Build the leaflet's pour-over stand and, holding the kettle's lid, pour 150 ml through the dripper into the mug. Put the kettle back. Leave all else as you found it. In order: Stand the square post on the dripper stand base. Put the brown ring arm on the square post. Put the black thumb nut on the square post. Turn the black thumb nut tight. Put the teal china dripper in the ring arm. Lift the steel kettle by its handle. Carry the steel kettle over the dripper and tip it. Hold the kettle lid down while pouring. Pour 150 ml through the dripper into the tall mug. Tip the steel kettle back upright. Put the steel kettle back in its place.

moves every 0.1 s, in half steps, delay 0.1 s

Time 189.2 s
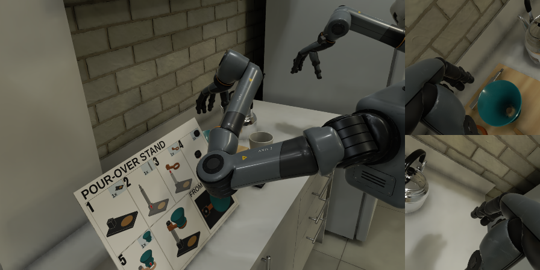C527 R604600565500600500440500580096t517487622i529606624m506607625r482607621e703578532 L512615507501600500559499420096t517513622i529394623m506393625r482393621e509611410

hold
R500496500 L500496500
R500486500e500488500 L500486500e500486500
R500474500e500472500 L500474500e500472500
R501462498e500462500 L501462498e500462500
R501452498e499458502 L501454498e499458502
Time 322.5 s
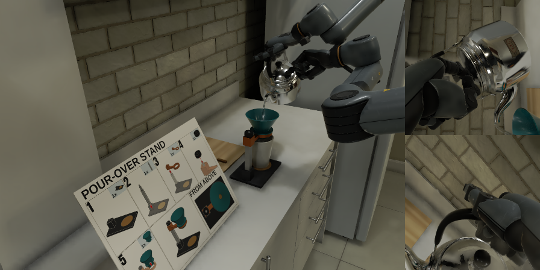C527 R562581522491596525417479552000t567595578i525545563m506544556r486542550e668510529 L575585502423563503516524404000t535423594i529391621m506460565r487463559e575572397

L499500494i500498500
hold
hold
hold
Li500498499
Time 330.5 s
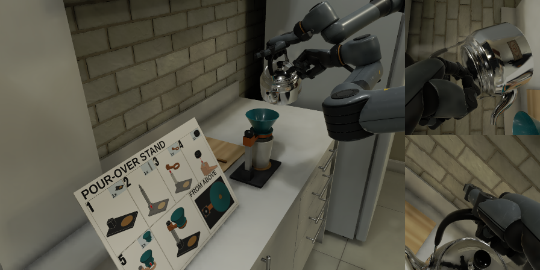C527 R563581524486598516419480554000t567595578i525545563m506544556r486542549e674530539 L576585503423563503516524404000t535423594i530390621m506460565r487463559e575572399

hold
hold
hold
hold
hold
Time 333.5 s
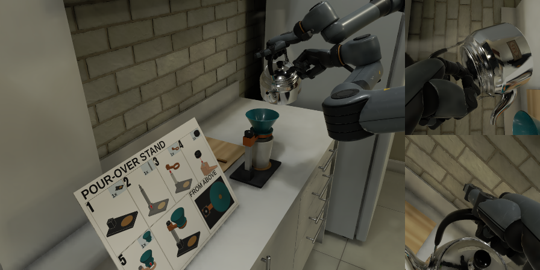C527 R563581524486598516419480554000t567595578i525545563m506544556r486542549e674529538 L576585503423563503516524404000t535423594i529390621m506460565r487463559e575572399

hold
hold
R507490501493500503500 L505498502
R512490508484502509500 L507498506
R517494519481502511500 L510494509
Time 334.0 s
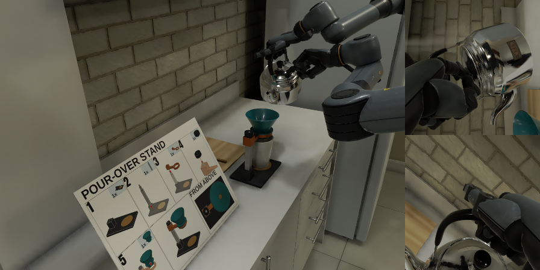C527 R563580523484598514418479554000t567595578i525545563m506544556r486542549e675537541 L576585503423563503516525404000t535423594i530390621m506460565r487463559e576572399

R516492517481502511500 L512488503
R511492506488502508500 L522486479i500501500
R505490498 L532488453
R499492503500506500500r500502498 L535490441
R495496513499514498500 L532490440
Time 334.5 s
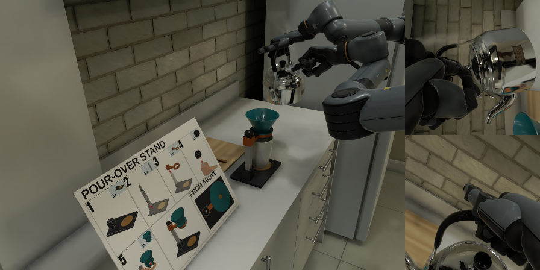C527 R565580527475597500421480558000t567595579i525545563m506544555r486542549e682558541 L581583500423563503516524404000t535423594i530390620m506460565r487463559e576572399

R494504525499522498500 L518490442
R490508531498528501500 L500490441500502500500
R488512532499530503500 L469490435500504500500e472500432
R487512530501530502500r500502498 L445488430498504501500e467496412
R485514531501530502500 L431488428500504500500e473496400
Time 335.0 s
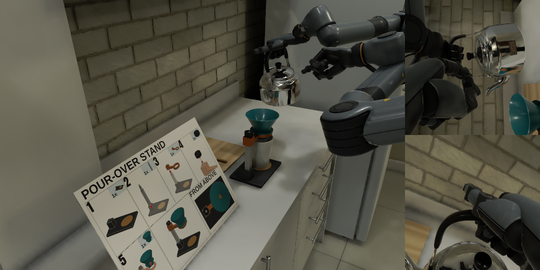C527 R562584534473596503435480574000t567595579i525545563m506544555r486542549e678553542 L582580485423563505514525404000t535423594i530390620m506460565r487463559e571574387

R485516531501532502500 L429490429500504500500
R488518532500532500500 L430490431500506500500
R488520532500532500500r500502498 L430490432500506500500
R487522530499530503500 L430490431500506500500
R485522526499530503500 L432490432500506500500
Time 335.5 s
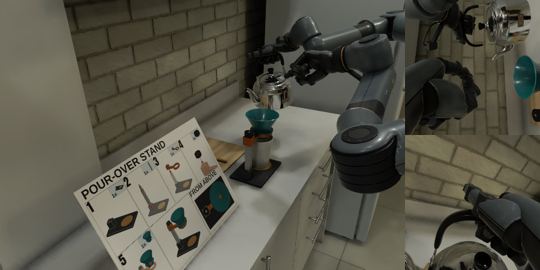C527 R558591544473596511461479589000t567595579i525545563m506544555r486542549e668555543 L562578466423564509509525403000t535423594i530390620m506460565r487463559e567574358

R486520524501532502500 L454492451e511482432
R486520524501532502500
R488522527498532501500
R489522529498530501500i500501496
R488520527499530503500 L502498499
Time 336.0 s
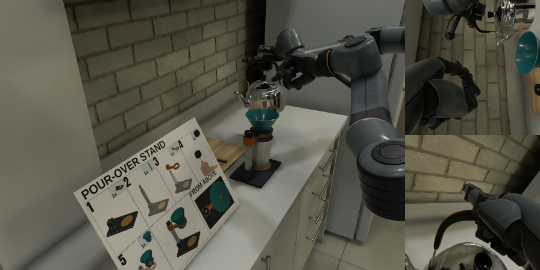C527 R553598552474595519489478597000t567595579i525545563m506544555r486542548e657567541 L552577457424564511506525403000t535423594i530390620m506460565r487463559e569571343

R486518524499532503500
R486516522499532503500
R487516521499530503500
R488518523497530503500
R489518525497532503500
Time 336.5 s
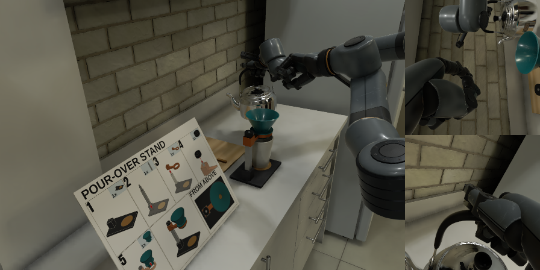C527 R549606560477594525519479596000t567595579i525545563m506544555r486542548e645575537 L552577457424564511507524403000t535423594i530390620m506460565r487463559e569571343

R488518523499532503500e458510479
R488518523499532503500e457508478
R486516524497530503500e456506476
R486516522497530503500e452506471
R487518521500532504500e451502469
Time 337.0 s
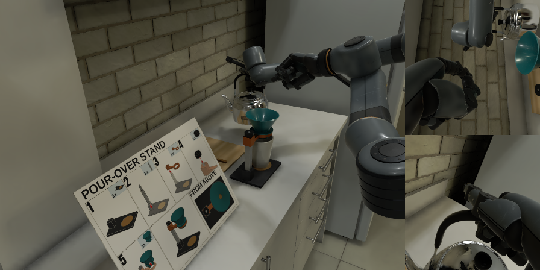C527 R545613568482594530547481586000t567595579i525545563m506544555r486542548e632579531 L552577457424564511507524403000t535423594i530390620m506460565r487463559e569571343

R488520523500532504500
R488520523499528503500
R488520518499524503500
R492520512499520503500
R495520509499516503500
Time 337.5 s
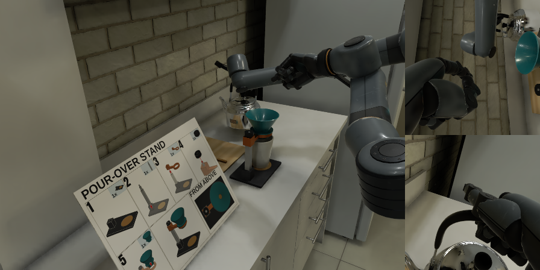C527 R541621575488593535569483570000t567595579i525545563m506544555r486542548e617579521 L552577457424564511507524403000t535423594i530390620m506460565r487463559e569571343

R499510503
hold
hold
R503492497497500503500
R503492497
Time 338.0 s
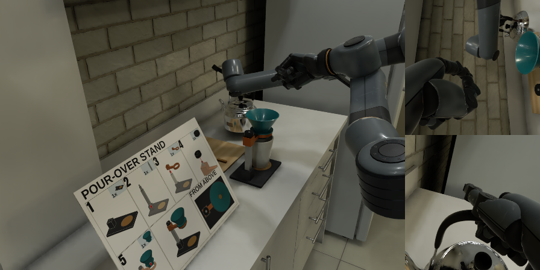C527 R540625577490593536574483565000t567595579i525545563m506544555r486542548e612579516 L552577457424564511506524403000t535423594i530390620m506460565r487463559e569571343

hold
hold
R501490497496500502500
hold
hold
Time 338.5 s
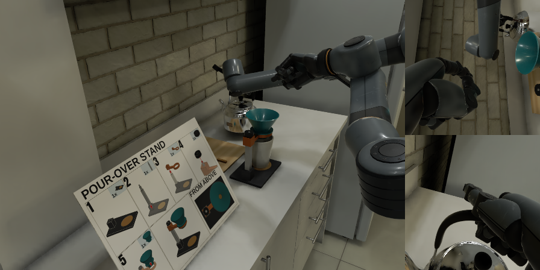C527 R540626577489593535575485565000t567595579i525545563m506544555r486542548e613579516 L552577457424564511506524403000t535423594i530390620m506460565r487463559e569571343

R503500497501502502500
R502514499502504505500
R502520499503504507500
R501514497
R503506497
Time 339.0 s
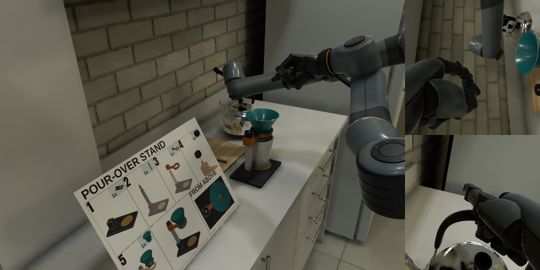C527 R540629577487592537577486563000t567595579i525545563m506544555r486542548e612580515 L552577457424564511506524403000t535423594i530390620m506460565r487463559e569571343

R503500497
R503502497
R503506497
R501504497
R501498497
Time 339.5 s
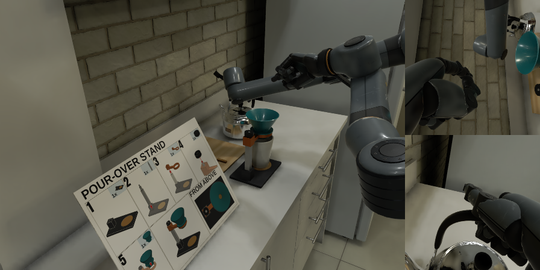C527 R540633577487592537577486563000t567595579i525545563m506544555r486542548e612581513 L552577457424564511506524403000t535423594i530390620m506460565r487463559e569571343

hold
hold
R502498499500500500500i500500497m500501498r500501499
Ri500501510m500499513r500498513
R500496496i501516532m500510538r500505537
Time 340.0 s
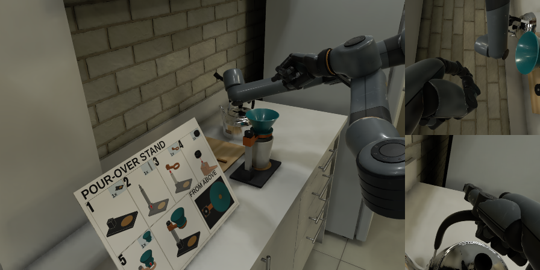C527 R540634577487592538577485562000t567595579i525545563m506544555r486542548e611581512 L552576457424564511506524403000t535423594i530390620m506460565r487463559e569571343

Ri502530538m500534551r498532553
Ri502535528m500537539r498536542
Ri502522509
Ri501511503m500514505r499512505
Rm500508502r499507501
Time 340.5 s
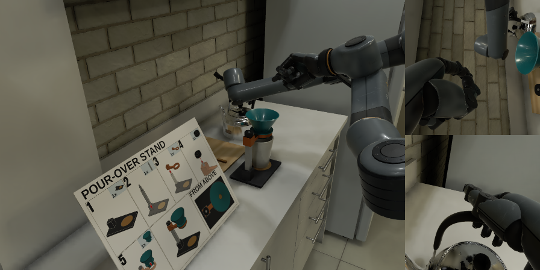C527 R540634577487592538577486563000t567595579i527577603m506577609r485572604e611581513 L552576457424564511506525403000t535423594i530390620m506460565r487463559e569571343

R502498499t500500501
R506482495
R512458488
R518434481
R523424477e536488541
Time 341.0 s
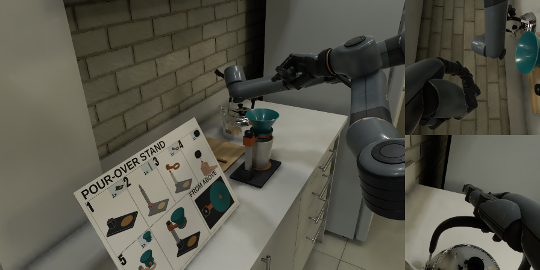C527 R541629575487592537577485563000t567595580i527581605m506585611r484578605e614582516 L552576457424564511506525403000t535423594i530390620m506460565r487463559e569571343

R523432477
R522448479
R516452482500500500500e525464537
R523446477501500502500e533404564
R540436471e542364569
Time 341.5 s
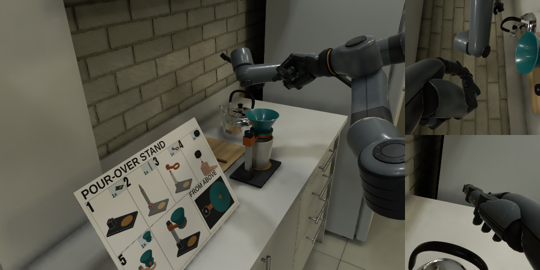C527 R547613570486591538576486563000t567595580i527581605m506585611r484579605e623577526 L552576457424564511506525403000t535423594i530390620m506460565r487463559e569571343

R558434468e545364552
R559432465e545382532 Le500498500
R543450474495502498500e531420515
R518478487e513466505
Re503492501
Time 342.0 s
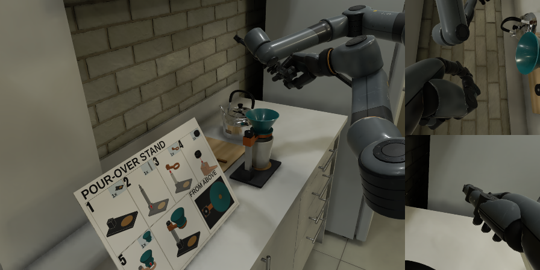C527 R559596562486591538577486563000t567595580i527581605m506585611r484579605e634547538 L553576457423563511506525403000t535423594i530390620m506460565r487463559e569571343

R498502501
hold
hold
hold
hold
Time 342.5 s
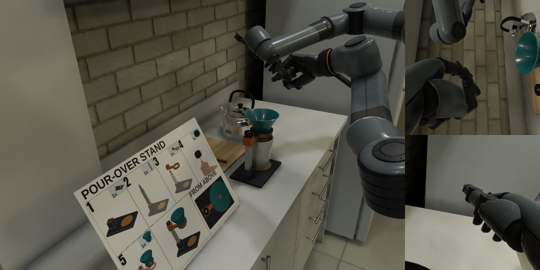C527 R560596561487592537577486562000t567595580i527581605m506585611r484579605e635546538 L552576457424564511506524403000t535423594i530390620m506460565r487463559e569570343

hold
hold
hold
hold
hold
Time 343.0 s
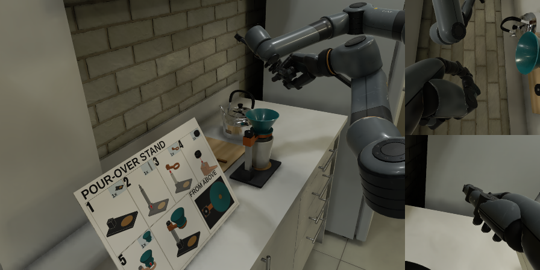C527 R560596561487592537577486562000t567595580i527581605m506585611r484579605e635546538 L552576457424564511506525403000t535423594i530390620m506460565r487463559e569570343

hold
hold
hold
R500500500
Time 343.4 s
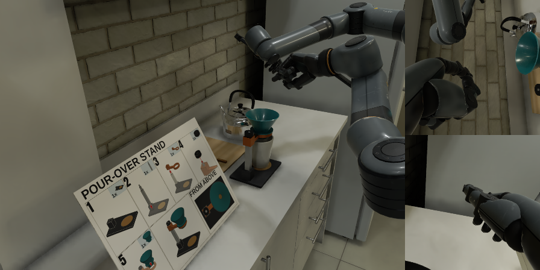C527 R560596561487592537577486562000t567595580i527581605m506585611r484579605e635546538 L552576457424564511506525403000t535423594i530390620m506460565r487463559e569570343

done
